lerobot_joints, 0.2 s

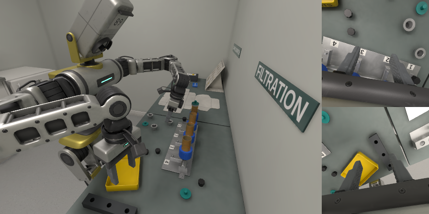R joints 112 72 -102 123 -80 94 65, 351 -290 243, 0 0 -100, -25 -97 0, 55. L joints 92 40 -95 108 -74 90 -106, 362 130 178, -27 -4 -96, -12 99 -1, 60. Torso joints 417. Base. Camera 534 -532 594, -27 84 -46, 95 31 1
{"right_j1.pos": 112.3, "right_j2.pos": 72.2, "right_j3.pos": -102.2, "right_j4.pos": 123.2, "right_j5.pos": -79.5, "right_j6.pos": 93.8, "right_j7.pos": 65.4, "right_grip.pos": 50, "left_j1.pos": 92.5, "left_j2.pos": 39.6, "left_j3.pos": -95.3, "left_j4.pos": 107.5, "left_j5.pos": -73.7, "left_j6.pos": 89.9, "left_j7.pos": -106.1, "left_grip.pos": 54, "t1.pos": 417.1, "forward.pos": 0.0, "left.pos": 0.0, "turn_left.pos": 0.0}

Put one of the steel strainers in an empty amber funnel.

{"right_j1.pos": 112.3, "right_j2.pos": 72.2, "right_j3.pos": -102.2, "right_j4.pos": 123.2, "right_j5.pos": -79.5, "right_j6.pos": 93.8, "right_j7.pos": 65.4, "right_grip.pos": 50, "left_j1.pos": 89.7, "left_j2.pos": 47.0, "left_j3.pos": -96.8, "left_j4.pos": 113.0, "left_j5.pos": -73.6, "left_j6.pos": 92.5, "left_j7.pos": -115.2, "left_grip.pos": 54, "t1.pos": 417.2, "forward.pos": 0.0, "left.pos": 0.0, "turn_left.pos": 0.0}
